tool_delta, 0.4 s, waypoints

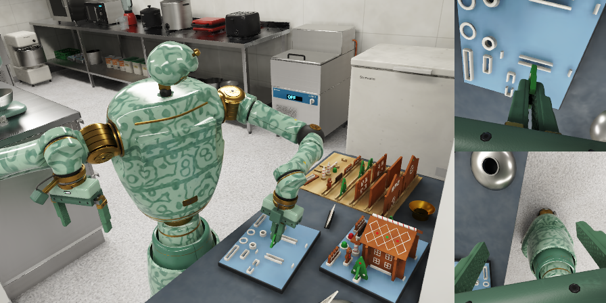R -394 548 724, 0 100 0, -96 0 29, 110. L 80 756 870, -21 98 -1, 80 16 -58, 6. Base. Camera 871, -4 47 88, 100 9 0

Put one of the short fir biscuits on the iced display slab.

R500500500500500500500 L442463545483513499499 B500500500
